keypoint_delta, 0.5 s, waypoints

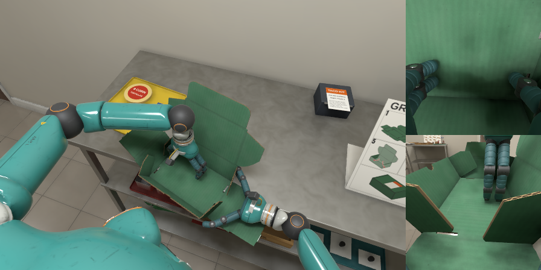R 46 739 358, -86 15 48, 48 -6 88, 126, tips 0 -100 126, 12 106 125, -12 101 130. L -52 755 464, 1 100 0, -82 1 58, 90, tips 0 55 146, 12 -52 146, -12 -54 147. Base. Camera 1633, 0 79 62, 100 0 0

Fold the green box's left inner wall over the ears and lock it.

R487495499500499533529499515t500505504i500494505m500496503 L499515500505501498498500503t500497501i500492501m500501500 B500500500
